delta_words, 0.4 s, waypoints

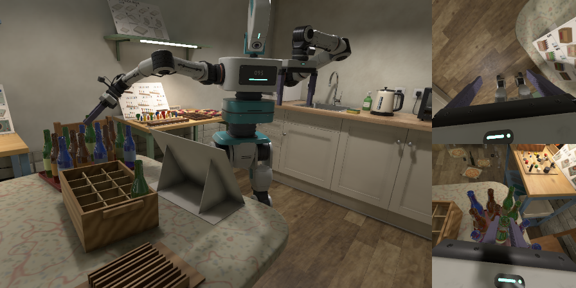R -602 264 1179, -60 71 -36, -51 0 86, 28. L 328 121 1048, 0 100 0, -96 0 -27, 128. Base. Camera 1250, 1 28 96, 100 -4 0

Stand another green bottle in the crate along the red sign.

R right 3 up 149 near 4 tipaway 0 close 28 L right 0 B500500500
